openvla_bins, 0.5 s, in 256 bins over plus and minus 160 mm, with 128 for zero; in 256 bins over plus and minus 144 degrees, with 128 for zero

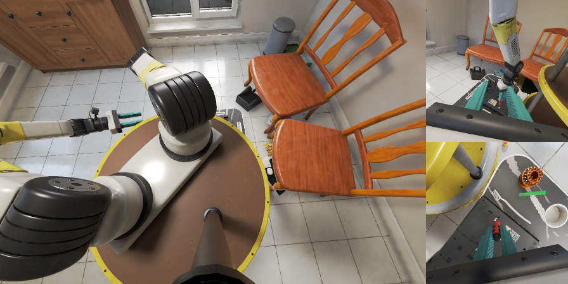R -106 -58 1086, 0 36 93, -85 -49 19, 16. L -394 -130 766, 85 -25 47, 43 84 -32, 40. Camera 1375, 0 -36 -93

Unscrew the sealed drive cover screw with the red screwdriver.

126 128 128 128 109 78 1 128 128 128 128 128 128 93
